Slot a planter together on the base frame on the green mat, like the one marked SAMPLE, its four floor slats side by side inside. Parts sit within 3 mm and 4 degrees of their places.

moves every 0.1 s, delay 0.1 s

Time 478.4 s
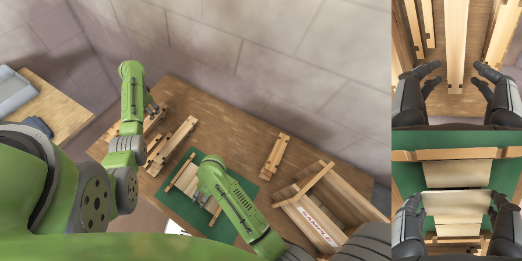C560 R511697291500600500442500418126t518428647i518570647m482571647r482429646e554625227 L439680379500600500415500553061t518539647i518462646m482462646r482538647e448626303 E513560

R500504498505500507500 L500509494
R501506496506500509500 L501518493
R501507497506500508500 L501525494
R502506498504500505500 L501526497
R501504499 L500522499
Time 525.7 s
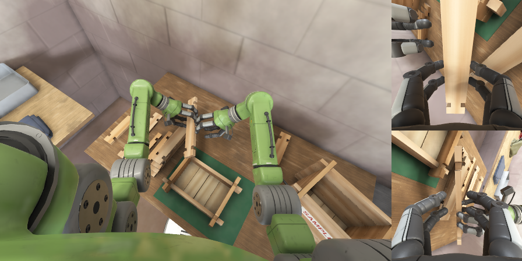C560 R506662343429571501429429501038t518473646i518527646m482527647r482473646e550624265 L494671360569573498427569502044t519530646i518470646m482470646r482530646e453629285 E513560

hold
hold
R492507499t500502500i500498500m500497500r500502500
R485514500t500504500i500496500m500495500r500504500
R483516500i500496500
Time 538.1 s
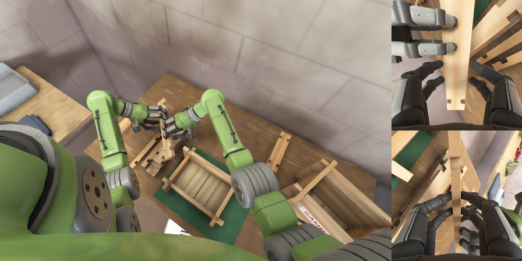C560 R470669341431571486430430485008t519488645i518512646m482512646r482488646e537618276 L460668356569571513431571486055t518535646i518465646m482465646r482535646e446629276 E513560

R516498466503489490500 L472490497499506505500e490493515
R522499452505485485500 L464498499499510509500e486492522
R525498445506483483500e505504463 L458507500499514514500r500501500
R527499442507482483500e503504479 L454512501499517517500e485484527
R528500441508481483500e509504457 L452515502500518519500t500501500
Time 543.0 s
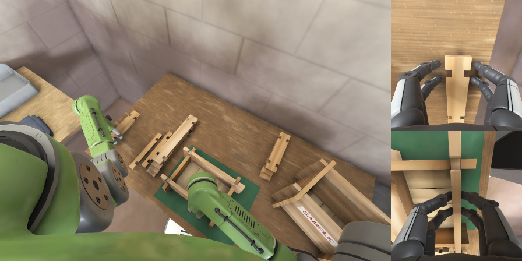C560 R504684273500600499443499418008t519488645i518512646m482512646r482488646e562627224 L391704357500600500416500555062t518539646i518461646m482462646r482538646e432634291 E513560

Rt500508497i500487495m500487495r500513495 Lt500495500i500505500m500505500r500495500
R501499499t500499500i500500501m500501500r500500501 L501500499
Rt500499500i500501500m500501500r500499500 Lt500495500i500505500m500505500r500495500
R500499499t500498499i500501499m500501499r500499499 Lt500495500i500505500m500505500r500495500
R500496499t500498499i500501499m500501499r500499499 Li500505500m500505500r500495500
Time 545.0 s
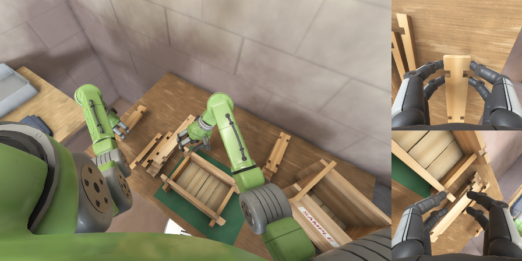C560 R490668331455588488414453481037t519474646i518527646m482527647r482473646e541619265 L409691355516598492413518547044t518530646i518470646m482471646r482530646e435632292 E513560

R487496559501523515500 L558484495491492482500
R487496557502523514500 L558484495492491482500
R486500547503519512500 L558485495493491481500
R485504534503514509500 L558485495493492481500
R487507518503509505500 L557485495494492481500
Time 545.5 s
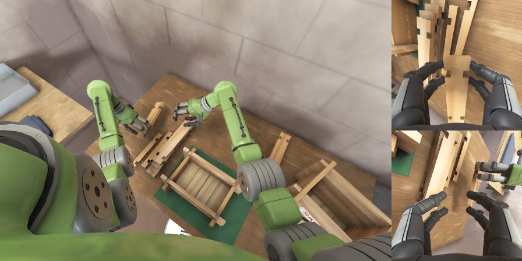C560 R482667363432573510428431513037t519474646i518527646m482527647r482473646e540617281 L442683353548586483419551528044t518530646i518470646m482471646r482530646e440627291 E513560

R491507506 L553485495495492482500
R495505499 L541489496496494486500
L528492497498496490500
L515496498
R500500499
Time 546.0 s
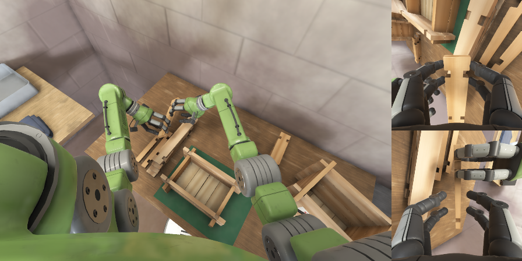C560 R478669367431571515431429516037t519474646i518527646m482527647r482473646e539618282 L463677352568572484430570516044t518530646i518470646m482471646r482530646e444627288 E513560

L501499499500500499500
hold
R499500499t500502501i500498501m500497500r500502501
R493507501t500504501i500496501m500495500r500504501
R487514503499500501500t500505500i500496500m500495500r500504500
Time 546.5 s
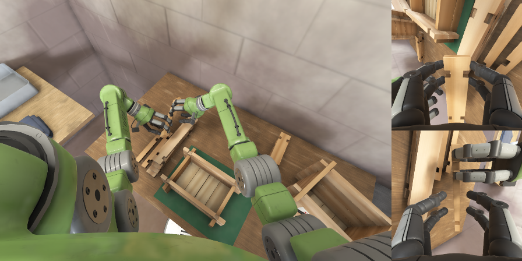C560 R478669367431571516431429516036t519474646i518526646m482527647r482473646e539618282 L464677352569571484431571516044t518530646i518470646m482471646r482530646e444627288 E513560

R486516503t500506500i500494500m500495500r500506500
R488513503t500506500i500494500m500495500r500506500
R493507501t500506500i500495500m500494500r500505500
Rt500506500i500495500m500494500r500506500
Rt500506500i500494500m500494500r500506500 L501498498
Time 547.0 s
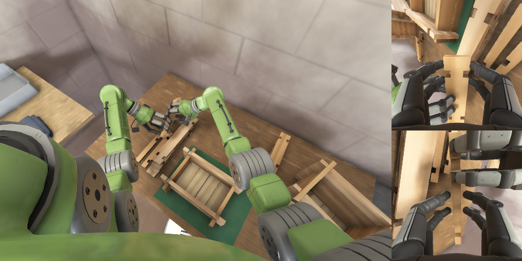C560 R472676369430570515432429516019t519483647i518519647m482518647r482481647e536617286 L464677352569571484431571516044t518530646i518470646m482471646r482530646e444627288 E513560

Rt500506500m500494500r500506500
Rt500501500i500494500m500494500r500506500
Rt500500499i500499499m500499499r500506499
Rt500509496i500489495m500489495r500511495
Rt500523489i500472485m500471484r500528484
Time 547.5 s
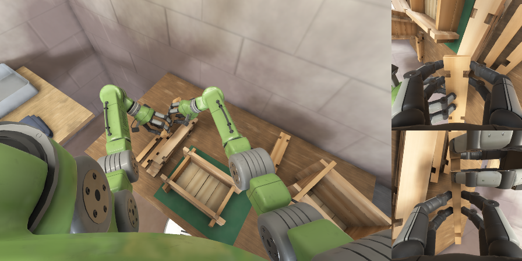C560 R472676369430570515432429516013t519486647i518515647m482515647r482487648e536617286 L464677352569571484431571516044t518530646i518470646m482471646r482530646e443627288 E513560

Rt500533481i500458472m500457471r500541471 Lt500488497i500517495m500517495r500482495
R501499498t500534479i500455468m500454467r500543468 Lt500496499i500506499m500506499r500494499
Lt500501500i500499500m500499500r500501500
Rm500456468 L500499499t500501500i500499500m500499500r500501500
L500498499t500502500i500498500m500499500r500502500
L497495500t500502500i500498500m500498500r500502500
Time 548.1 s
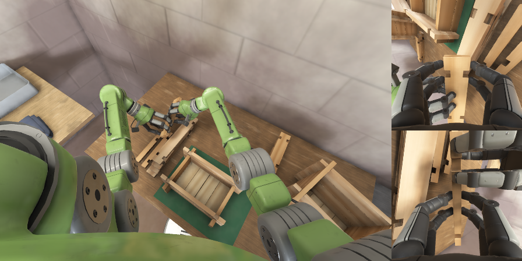C560 R472676369430570515432429516008t519489646i518513646m482513646r482489646e536617286 L464677352569571484431571516048t518532646i518468646m482468647r482532647e443627288 E513560

L493491501t500506500i500494500m500494500r500506500
L484482503t500506500i500494500m500493500r500506500
R501499497 L477474505
R502497490499501497500 L479469510r500502500
R503495480498503493500 L487471514m500499500
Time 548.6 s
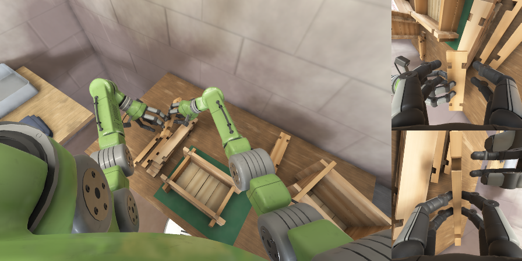C560 R472676367432571515431430517008t519489646i518513646m482513646r482489646e536617284 L455667355569571484431571516060t518538646i518462646m482462647r482538647e440619292 E513560

R505491463497506487500 L500480514
R507488449495509482500e499510455 L510490512
R508485441493511479500 L511496506
R508485439492512478500
R508486438491511478500
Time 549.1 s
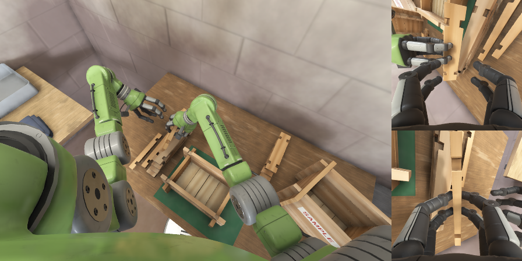C560 R476671343459590517417456535008t519489646i518513646m482513646r482489646e535620263 L457662361569571484431571516061t518539646i518462646m482462647r482538647e439616298 E513560

R508487439489511479500
R508487441488511479500
R509488443488511480500
R508492453490508484500
R506498466492506488500
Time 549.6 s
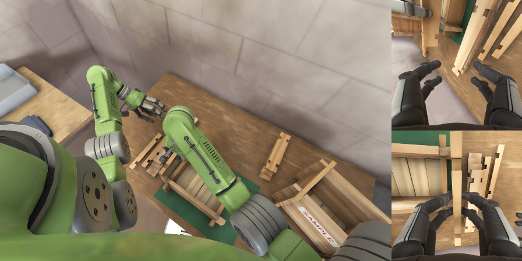C560 R481665315494600505417492555008t519489646i518513646m482513646r482489646e534613253 L457662361569571484431571516061t518539646i518462646m482462647r482538647e439616298 E513560

R503503481495503493500
R501507492497501497500
R501507497
R501504499
R501501499
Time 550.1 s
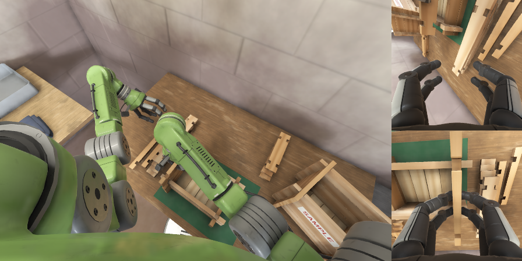C560 R482668310500600500418500558008t519489646i518513646m482513646r482489646e533612252 L457662361569571484431571516061t518539646i518462646m482462647r482538647e439616298 E513560

hold
hold
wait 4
R499502498
R499505498500499500500
R499507498
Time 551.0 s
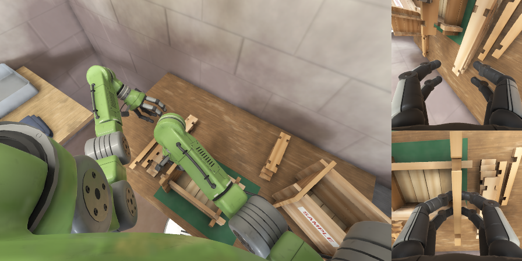C560 R482669310500600500418500557008t519489646i518513646m482513646r482489646e533613252 L457662361569571484431571516061t518539646i518462646m482462647r482538647e439616298 E513560

R500507499
R501507499
R501507499
R501507498
R501506499
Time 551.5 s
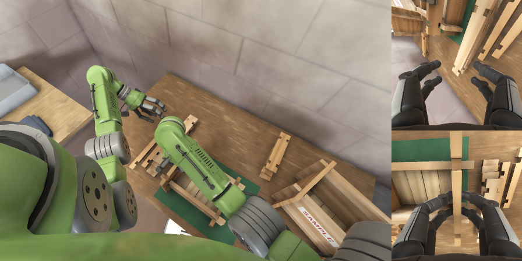C560 R482673310500600500418501557008t519489646i518513646m482513646r482489646e533614252 L457662361569571484431571516061t518539646i518462646m482462647r482538647e439616298 E513560

R500505499
R500505499
R501507498
R501508498
R501505499501499501500
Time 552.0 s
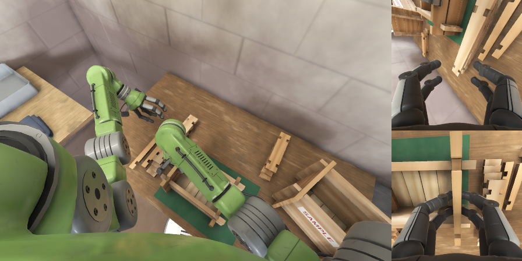C560 R482677309500600500418500557008t519489646i518513646m482513646r482489646e533616252 L457662361569571484431571516061t518539646i518462646m482462647r482538647e439616298 E513560

hold
R501500498500500500500
hold
R500500499
hold
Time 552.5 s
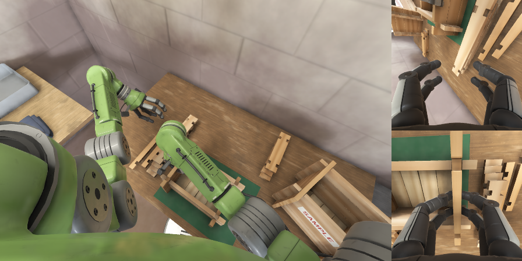C560 R481677310500600500418500557008t519489646i518513646m482513646r482489646e533616252 L457662361569571484431571516061t518539646i518462646m482462647r482538647e439616298 E513560

Rt500526486i500464479m500465479r500534479
Rt500509496i500486495m500487495r500513495
Rt500499500i500500501m500500501r500500501 L500498499
Rt500499500i500501500m500501500r500499500
R501499499t500499499i500501499m500501499r500499499 L502499499
R501496499t500499499i500502499m500502499r500499499e500501501 L510499499500500502500e505498498
R501491499t500494499i500505499m500505499r500495499e500498500 L521499500501499505500e512502495
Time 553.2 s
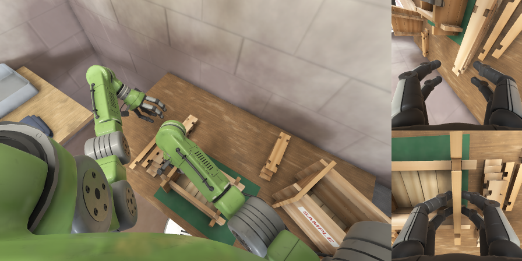C560 R481677310500600500418500557013t519486647i518515647m482515647r482486647e533616252 L457662361569571484431571516061t518539646i518462646m482462647r482538647e439616298 E513560

R503481499t500487500i500512500m500512500r500488500 L537497501502499510500
R508475500500499500500t500490500i500509500m500509500r500490500 L551496502503499513500
R520474505500498500500 L560494502504500515500
R535478509500497500500t500499500i500501500 L562495502504500516500
R548483514500496500500e516502497 L562495503504499516500e517500499
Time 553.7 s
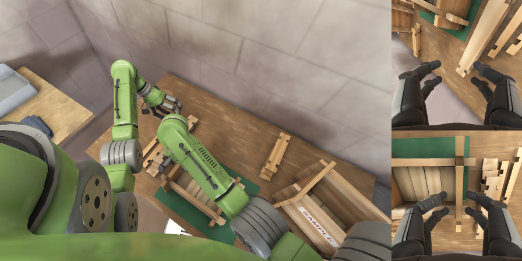C560 R485669311500600500417500555034t519475646i518525646m482525646r482476646e535613252 L477662362555583487419556517061t518539646i518462646m482462647r482538647e450619294 E513560

R557486517500495500500e516505497 L563496504504499516500
R561487518500494499500 L563496503504499516500
R561487517500494499500 L562495503504499516500
R560487517500494499500 L561495503504499515500
R561487517500494499500 L562495503504499515500
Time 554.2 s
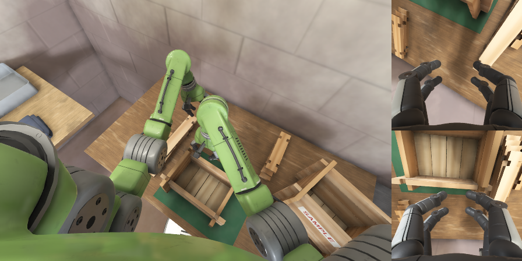C560 R512659319499600500412499548034t519475646i518525646m482525646r482475646e543612250 L507659365528596493406529519061t518539646i518462646m482462647r482538647e467615297 E513560

R561487518500494499500 L561496502504499515500
R560488518500494499500 L557496502504500515500
R561487518500494499500 L543497502503500511500
R560487518500494499500 L528497501502500507500
R559486518500494499500 L512499500
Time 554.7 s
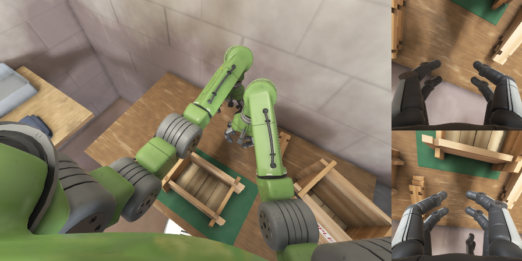C560 R547652330498600500407499537034t519475646i518525646m482525646r482475646e549609256 L537658367501600499402501519061t518539646i518462646m482462647r482538647e491602306 E513560

R558487517500495498500
R559486517501495498500
R559486518501494499500
R558486518501494499500e524484528
R555487517501495499500e524480525 Le501502501
